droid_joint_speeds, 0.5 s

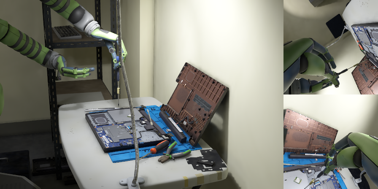R joints -6 18 11 116 -94 58 109, 636 -271 240, 19 -21 -96, 78 -56 28, 0, tips 17 34 147, 24 51 143, 5 46 140. L joints -88 83 -66 131 -12 -97 -35, 541 -172 200, 90 -43 0, 43 90 1, 27, tips 15 -20 147, 23 -62 144, 6 -62 143. Torso joints 351. Camera 354 -1687 597, 25 92 -31, 97 -26 0

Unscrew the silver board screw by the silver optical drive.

[0.13, -0.17, -0.01, 0.16, -0.31, -0.64, -0.24, 1.00, 0.000, 0.000, 0.000, 0.000, 0.000, 0.000, 0.000, 0.000, 0.000, 0.00, 0.00, 0.00, 0.00, 0.00, 0.00, 0.00, 0.77, 0.000, 0.000, 0.000, 0.000, 0.000, 0.000, 0.000, 0.000, 0.000, 0.000]
